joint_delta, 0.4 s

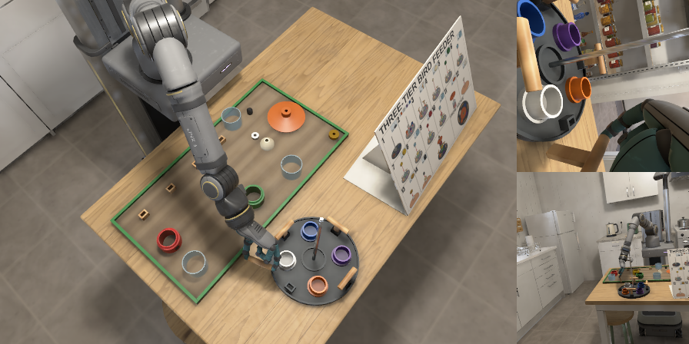R joints 25 51 -1 88 -42 -13 -3, 606 -245 94, 21 -45 -87, 96 25 10, 38, tips 13 5 104, 13 73 105, 5 38 53. Torso joints 558. Base. Camera 811 -401 1001, -35 32 -88, 76 65 -7

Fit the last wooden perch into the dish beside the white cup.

R358644374240700663570485t501509500i500492500m500500500 B500500500
